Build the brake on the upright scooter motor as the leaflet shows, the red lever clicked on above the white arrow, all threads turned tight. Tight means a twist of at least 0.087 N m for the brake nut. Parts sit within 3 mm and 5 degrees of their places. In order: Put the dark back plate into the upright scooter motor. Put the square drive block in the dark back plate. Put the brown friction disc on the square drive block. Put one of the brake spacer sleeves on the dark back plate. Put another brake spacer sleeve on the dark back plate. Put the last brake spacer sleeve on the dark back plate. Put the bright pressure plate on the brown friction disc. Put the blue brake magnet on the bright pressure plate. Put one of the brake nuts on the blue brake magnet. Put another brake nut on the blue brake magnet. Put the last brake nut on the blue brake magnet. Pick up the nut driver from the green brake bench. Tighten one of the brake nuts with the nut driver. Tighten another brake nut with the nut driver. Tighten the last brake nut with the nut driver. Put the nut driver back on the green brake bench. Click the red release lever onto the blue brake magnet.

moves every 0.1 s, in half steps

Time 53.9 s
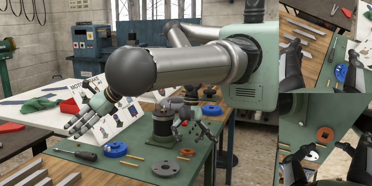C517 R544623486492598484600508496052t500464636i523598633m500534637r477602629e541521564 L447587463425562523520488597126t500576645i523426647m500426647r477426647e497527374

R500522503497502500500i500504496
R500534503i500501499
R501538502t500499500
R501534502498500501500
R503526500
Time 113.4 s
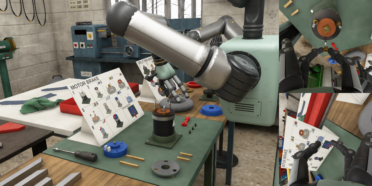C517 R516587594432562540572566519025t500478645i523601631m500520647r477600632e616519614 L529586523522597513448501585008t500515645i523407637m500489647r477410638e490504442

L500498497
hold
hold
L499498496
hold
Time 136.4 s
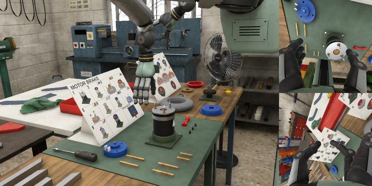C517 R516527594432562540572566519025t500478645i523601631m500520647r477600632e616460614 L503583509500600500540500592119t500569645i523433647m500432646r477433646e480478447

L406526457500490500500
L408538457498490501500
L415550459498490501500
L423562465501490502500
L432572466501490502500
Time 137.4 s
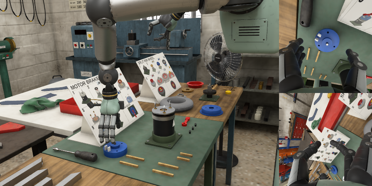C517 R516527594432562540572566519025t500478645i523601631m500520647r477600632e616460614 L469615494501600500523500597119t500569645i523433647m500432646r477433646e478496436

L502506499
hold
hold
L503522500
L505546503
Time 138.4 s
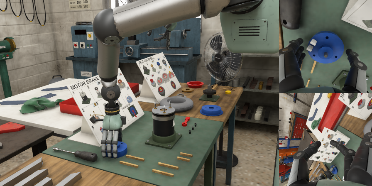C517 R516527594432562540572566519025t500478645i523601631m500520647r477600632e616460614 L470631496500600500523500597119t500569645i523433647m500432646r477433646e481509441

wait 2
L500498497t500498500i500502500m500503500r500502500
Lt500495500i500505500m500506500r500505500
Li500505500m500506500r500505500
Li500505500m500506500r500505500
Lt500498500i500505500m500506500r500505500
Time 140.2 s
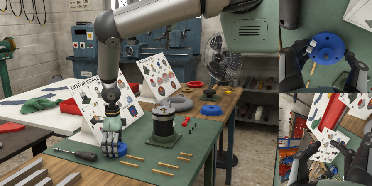C517 R516527594432562540572566519025t500478645i523601631m500520647r477600632e616460614 L470632495500600500523500597096t500558645i523450646m500445646r477450646e481509441

L502496499t500474500i500513500m500514501r500513500
L502480499i500514500r500514500
L502460499t500474500i500515500m500516501r500515500
L501436502500502500500t500474499m500515500
L506414500500506500500
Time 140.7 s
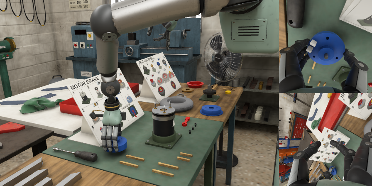C517 R516527594432562540572566519025t500478645i523601631m500520647r477600632e616460614 L470624495500600500524500597094t500558645i523451647m500446647r477452647e480505439

L514402504500508500500
L522398507500508500500
L532400512500508500500
L541402518500508500500
L551408520499508498500
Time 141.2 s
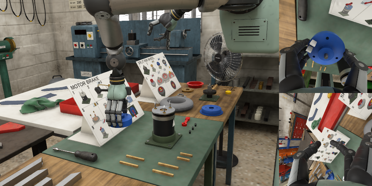C517 R516527594432562540572566519025t500478645i523601631m500520647r477600632e616460614 L478598499500600500531500595094t500558645i523451647m500446647r477451647e478490435

L559418523499508498500
L569428528500508500500
L577436532500508500500
L583446532499510498500e508472543
L587454534499510498500e511472553
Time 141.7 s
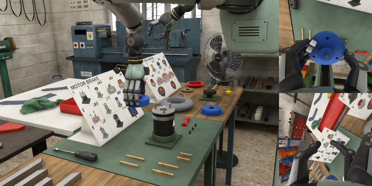C517 R516527594432562540572566519025t500478645i523601631m500520647r477600632e616460614 L497582507500600499539501592094t500558645i523451647m500446647r477451647e479481442

L588466536500508500500e518464564
L589478537502508499500e521470568
L588496533502508499500e523494567
L580510529500508500500e522512566
L552520518500506500500e515520545
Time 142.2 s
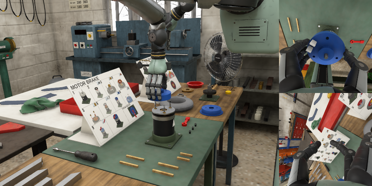C517 R516527595432562540572566519025t500478645i523601631m500520647r477600632e616460614 L520582517500600499546501589094t500558645i523451647m500446647r477452647e484478460

L529522509502504499500e508518525
L513514500
hold
hold
hold
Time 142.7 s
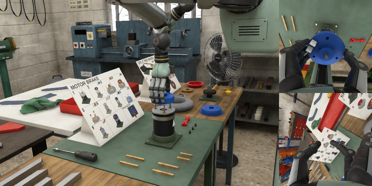C517 R516527594432562540572566519025t500478645i523601631m500520647r477600632e616460614 L522585518501600500547500588094t500558645i523451647m500446647r477452647e485481463

hold
hold
L503498497
L505502493500500503500
L505502493
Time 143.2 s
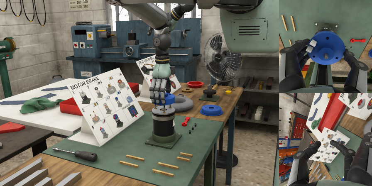C517 R516527595432562540572566519025t500478645i523601631m500520647r477600632e616460614 L523586517500600499547501588094t500558645i523451647m500446647r477452647e486481464

L502496496501502502500
hold
hold
L502498496
L502506496502498499500
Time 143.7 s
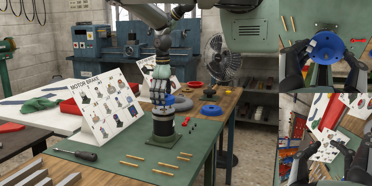C517 R516527594432562540572566519025t500478645i523601631m500520647r477600632e616460614 L523587517499600500547500588094t500558645i523451647m500446647r477452647e486481464

L502514496
L502518496
L502522496
L502524496
L502516496
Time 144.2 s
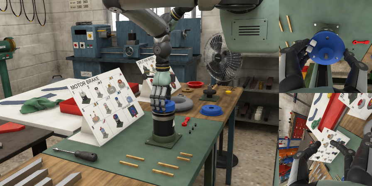C517 R516527595432562540572566519025t500478645i523601631m500520647r477600632e616460614 L522594517500600500547500588094t500558645i523451647m500446647r477452647e486486465

hold
hold
hold
L503482497
L503472497
L502464496
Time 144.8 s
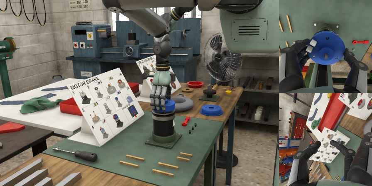C517 R516527595432562540572566519025t500478645i523601631m500520647r477600632e616460614 L523593517500600500547500588094t500558645i523451647m500446647r477452647e485486464

L502458496
L503458497500492500500
L502464499498482501500
L502474499498466501500
L502482499500448503500
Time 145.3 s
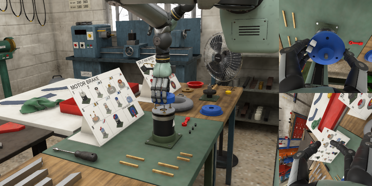C517 R516527594432562540572566519025t500478645i523601631m500520647r477600632e616460614 L523585517499600500534501594094t500558645i523451647m500446647r477452647e485481463

L502490499501438502500
Re497504500 L503492500500436500500e502494506
L502494499500436500500e506480510
L502492499500436500500
L502492499500436500500
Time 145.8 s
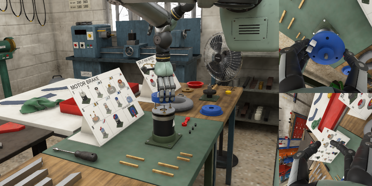C517 R516527594432562540572566519025t500478645i523601631m500520647r477600632e616459615 L523584518499600499481501598094t500558645i523451647m500446647r477452647e486481464

L502494499500434500500e499504498
L500492500500436500500e505484506
L500494497500438500500e505486506
L502492499500436500500
L500492497500436500500
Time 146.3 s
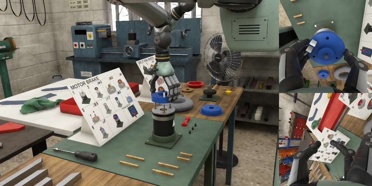C517 R516527595432562540572566519025t500478645i523601631m500520647r477600632e616459615 L523584518500600498424501565094t500558645i523451647m500446647r477452647e486481465

L500494497500434500500e500508497
L500494497498436501500e504490505
L500494497498438501500e504490505
L500492500501442502500
L502496499500454500500
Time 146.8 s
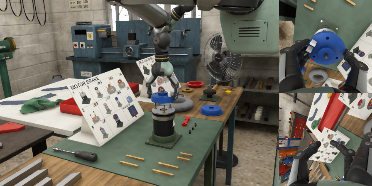C517 R516527595432562540572566519025t500478645i523601631m500520647r477600632e616461614 L522585519501600497401501516094t500558645i523451647m500446647r477452647e486482464

L500494497500468500500
L502496496500484500500e500500500
L502494496
L502492496500500500500
hold
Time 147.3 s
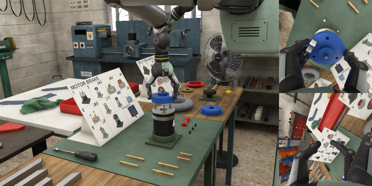C517 R516527595432562540572566519025t500478645i523601631m500520647r477600632e616460614 L522585519501600498400501496094t500558645i523451647m500446647r477452647e486483464

L500494497
L502500496503500500500
L504504492504500502500
L504502492504500502500
hold
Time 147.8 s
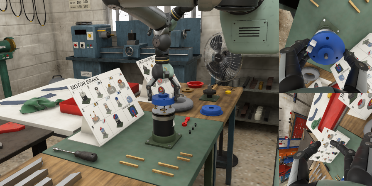C517 R516527594432562540572566519025t500478645i523601631m500520647r477600632e616460614 L523587518501600499400501496094t500558645i523451647m500446647r477452647e485484463

hold
hold
L502498499500502500500
L500504500
L502512499
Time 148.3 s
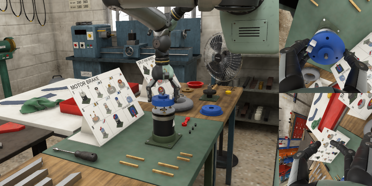C517 R516527595432562540572566519025t500478645i523601631m500520647r477600632e616460614 L522588518501600500400501497094t500558645i523451647m500446647r477452647e485485463

L502518496
L502524496
L500524497
L502512496
hold
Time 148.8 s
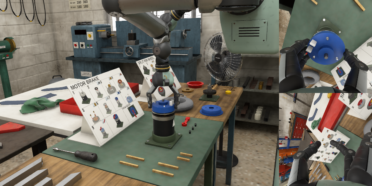C517 R516527595432562540572566519025t500478645i523601631m500520647r477600632e616460614 L523595518501600500400501497094t500558645i523451647m500446647r477452647e485490464

L500492497
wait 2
Rt500492502m500507502
Rt500478505m500525504
Rt500457503m500541502
Rt500457499m500544498
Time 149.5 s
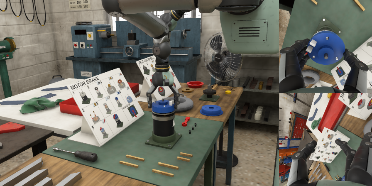C517 R516527595432562540572566519052t500466649i523601631m500536651r477600632e616460614 L522595518501600500400501497094t500558645i523451647m500446647r477452647e485490464

Rt500465494m500531495
Rt500481495
Rt500490497
Rm500502499
R503500495t500500499i500502498m500499500r500503498 L503498497t500480501i500511500m500511501r500510500
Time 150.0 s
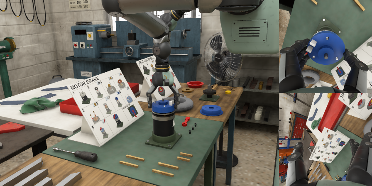C517 R516527595432562540572566519126t500425646i523601631m500574647r477600632e616460614 L522595518501600500400501497094t500558645i523451647m500446647r477452647e485490464

R508510488497500497500t500505499m500495500 Lt500493501i500504500m500504500r500503500
R514526480496500493500t500508499m500492500 Lt500501500i500499500m500499500r500499500
R522542471494500490500t500509500m500490500
R527554464492500488500t500510500m500490500e466498497 Li500499500m500499500r500499500
R527560461491502487500t500509500m500490500 L500498497t500499500i500499500m500499500r500499500
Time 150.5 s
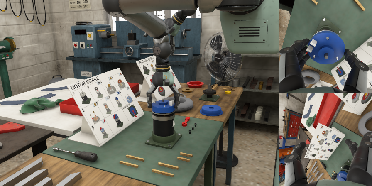C517 R521537589437569537577562516108t500436646i523600631m500562647r477602629e611460614 L523595518501600500400501497098t500560645i523449647m500445647r477450647e485489464

R527560461491502487500t500507499m500489499 L500496497t500502500i500497500m500497500r500497500
R529562460490500485500t500506499m500489499 L502478496t500505500i500491500m500494500r500491500
R530560461490500485500t500506500m500489500 L502456496t500508500i500488500m500491500r500488500
R532562460490500485500t500507500m500489496 L500438497503500503500t500508500i500488500m500489500r500487500
R530560461490500485500t500508500m500489492e457514492 L495434491504500507500t500504500m500493500e501450489
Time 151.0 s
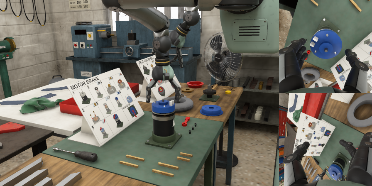C517 R528552580446578531584553511085t500444645i523600631m500547646r477602629e601464613 L523588518500600500400500497112t500566645i523439647m500437647r477440647e485484463

R529560460491500484500t500509500m500489488 L473434481507500515500m500498500e499426480
R527560461493500485500t500509497m500490488 L449444465511500522500m500502500e499418464
R529562460491502487500t500509494m500490492 L430462455512500527500
R527560461490502485500t500509491m500490497 L419484448513500528500
R527562461490500485500t500509488m500490499 L415498446515500530500
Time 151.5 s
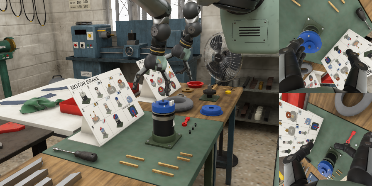C517 R536572569459588524591540506051t500459640i523600631m500527631r477602629e588470611 L507575510479597510402480496117t500568645i523434647m500434647r477434647e483469452

R529562463490500485500t500509489m500495500 L415508446512500529500
R529562463491500487500t500509492m500494499e479556500 L416512448512500529500
R530562461491500487500t500508497m500496500e480564498 L416516448515500530500e482530423
R530562464491502487500t500506499 L419518448515500530500
R527560464490502485500t500506501 L419522448515500530500
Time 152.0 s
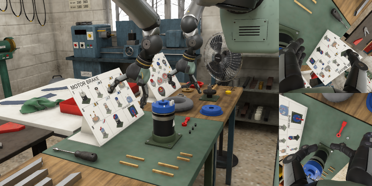C517 R544590560472595516596528502029t500472628i523600631m500519631r477602629e581484610 L483578496454586522411455492117t500569645i523434647m500434647r477434647e479474432

R527560464490500485500t500506501 L422524451513500528500e497566385
R527560464491500487500t500505500 L423526453513500528500e511578362
R524550469494500490500t500505500 L434522456512500524500e524560367
R520542475494500490500t500501499i500502498m500497499r500499501 L445518463510500521500e532546389
R519540479494500490500m500499500r500501500 L454514471508500519500e528534416
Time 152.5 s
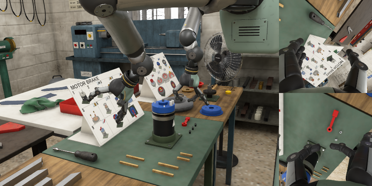C517 R551605551484598509599516500022t500479629i523600631m500518631r477602629e577496607 L463585484436571530424437485117t500569645i523434647m500434647r477434647e482490400

R523548475494502490500 L459512477509500516500e523526438
R528558471492502488500t500502500i500504497m500501500 L463510481509502513500e519520460
R525560471491500487500e504556492 L475504489505502509500e509512482
R524560472491500487500i500502498e515566493 L490498498
R522554476491502489500e511552491
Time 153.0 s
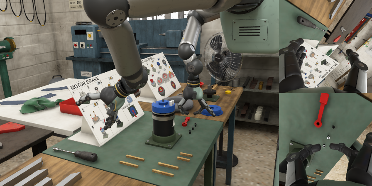C517 R557621543496600502600504498020t500480629i523603629m500518630r477602630e576510603 L455587479429563533430431482117t500569645i523434647m500434647r477434647e487494390

R515538484494500492500 L504498505501502502500
R511520491 L504498502
R505506496
hold
hold
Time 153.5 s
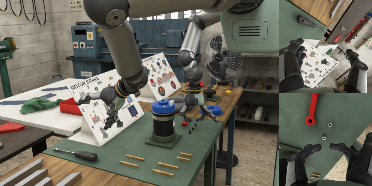C517 R559626541500600500600500498020t500480629i523602629m500518630r477602630e576514602 L455587480429562534430430483117t500569645i523434647m500434647r477434647e487494390

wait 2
R501498502
R503498503 L504498502
hold
L504498502
hold
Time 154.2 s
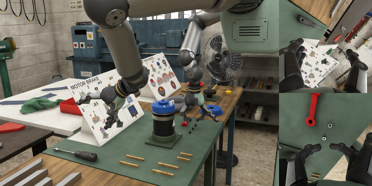C517 R559626541500600500600500498020t500480629i523602629m500518630r477602630e576514602 L455587480429562534430430483117t500569645i523434647m500434647r477434647e486494391

hold
R498518504500496500500
R498538507500492500500
R500540506500492500500
R501532502
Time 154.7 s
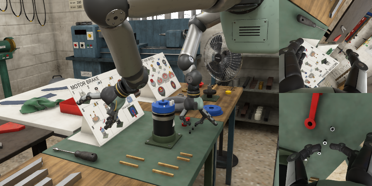C517 R558632542500600500600500503020t500480629i523602629m500518630r477602630e576517601 L456587480429562534430430483117t500569645i523434647m500434647r477434647e486494391

R503518500
R503504500
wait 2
Rt500503500m500497500r500501499
Rt500505500m500495500
hold
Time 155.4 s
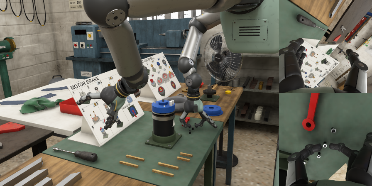C517 R558635542500600500600500503016t500482629i523602629m500516631r477601630e577518601 L455587480429562534430430483117t500569645i523434647m500434647r477434647e486494391

Rt500504500m500495500
Rt500503500m500495500
Rt500503500m500495500
Rt500504500m500495500
Rt500504500m500498500
Rt500501499i500499501m500497498r500501499
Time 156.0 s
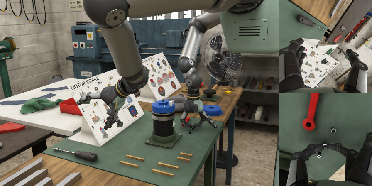C517 R558635542500600500600500503005t500487630i523602629m500510631r477601630e577518601 L456587480429562534430430483117t500569645i523434647m500434647r477434647e486494391

Rt500502497i500494505m500495496r500498502
R503494500r500495504
R503484500t500503498i500494505m500494497r500494505
R501474502i500494505r500494505
R500470500500502500500i500493505r500495504
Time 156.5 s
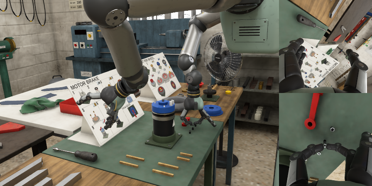C517 R558631543500600500600500503004t500487629i523595636m500509630r477594636e577516602 L455587480429562534430430483117t500569645i523434647m500434647r477434647e486494391

R499460498500508500500
R499444496500516500500
R491424492500524500500i500496502
R481410487500530500500i500495503e477448501
R469404479500532500500e465444493
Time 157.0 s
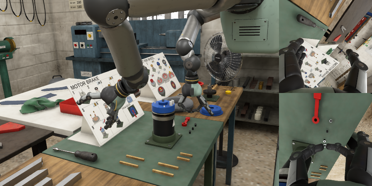C517 R556615541499600499599500486004t500487629i523587640m500509630r477592638e575507604 L456587480429562534430430483117t500569645i523434647m500434647r477434647e486494391

R460406471500534500500i500496502r500499500e456446482
R450418463499534498500e451452473
R438424458499534498500e439440460
R431438453502534499500i500498501r500496503e430436449
R429452450502532499500m500495498r500494504e436456444
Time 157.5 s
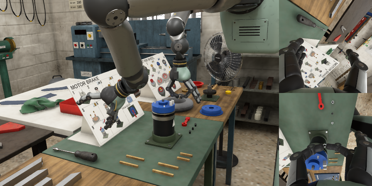C517 R539592529500600499588500453004t500487629i523583643m500509630r477589640e561492595 L455587480429562534430430483117t500569645i523434647m500434647r477434647e486494391

R437470454500528500500r500495503e454478455
R454492468498520501500r500499500 L503498500
R473502481498514501500r500500499
R492502494r500499500
Rr500497502
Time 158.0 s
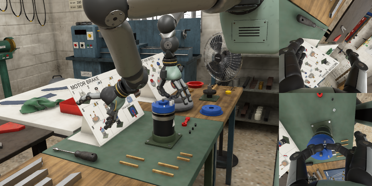C517 R530590523500600499580499441004t500487629i523582643m500508631r477585642e553490587 L455587480429562534430430483117t500569645i523434647m500434647r477434647e486494391

hold
hold
R503506500
R503512500
R503510500
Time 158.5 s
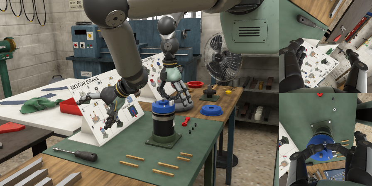C517 R530591522500600499581500441004t500487629i523582643m500508631r477583643e553491587 L455587480429562534430430483117t500569645i523434647m500434647r477434647e486495391

hold
hold
R504498502
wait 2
R503502500
R503506500
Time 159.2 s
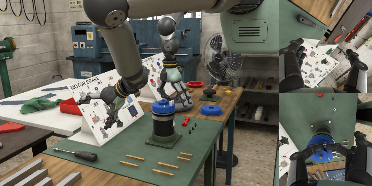C517 R530592522500600499581500441004t500487629i523582643m500508631r477583643e553491587 L455587480429562534430430483117t500569645i523434647m500434647r477434647e486494391

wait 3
Rt500502499m500497498
Rt500499500m500499500
Rm500501500
hold
Rt500498500m500502500
Rt500497500i500507496m500505500r500507496
Rt500494500i500513492m500508500r500512492
Ri500513491m500508500r500512492
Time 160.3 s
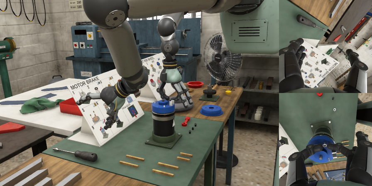C517 R530593522500600499581500441012t500483629i523588640m500513631r477588640e553492586 L455587480429562534430430483117t500569645i523434647m500434647r477434647e486494391

Rt500497500i500512492m500505500r500511492
Ri500509494r500509493
Ri500506495r500507495
hold
Ri500502498
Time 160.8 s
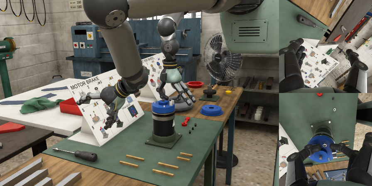C517 R530593522500600499581500441020t500480629i523601630m500518631r477602630e553492586 L455587480429562534430430483117t500569645i523434647m500434647r477434647e486494391

Rr500501499
hold
hold
R501488502
R501468502e498470501
R516462507500502500500e503452500
